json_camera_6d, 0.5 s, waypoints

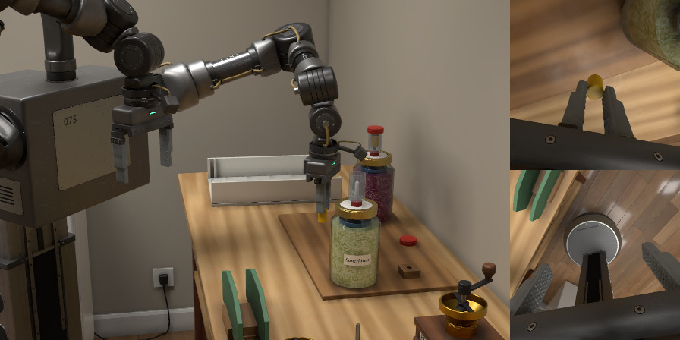R -202 -4 1399, 0 95 30, -55 25 -80, 110. L 159 84 1780, 1 95 30, -41 27 -87, 20. Base. Camera 764, 0 -95 -30
{"right": {"position": [-0.202, -0.004, 1.399], "rotation": [0.838, 0.163, -0.521, -0.546, 0.253, -0.798], "gripper": 0.110}, "left": {"position": [0.159, 0.084, 1.780], "rotation": [0.914, 0.114, -0.389, -0.406, 0.274, -0.872], "gripper": 0.020}, "base": [0.000, 0.000, 0.000]}

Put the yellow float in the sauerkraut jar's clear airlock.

{"right": {"position": [-0.202, -0.004, 1.399], "rotation": [0.838, 0.162, -0.521, -0.546, 0.254, -0.798], "gripper": 0.110}, "left": {"position": [0.205, -0.063, 1.642], "rotation": [0.633, 0.233, -0.738, -0.774, 0.194, -0.602], "gripper": 0.017}, "base": [0.000, 0.000, 0.000]}
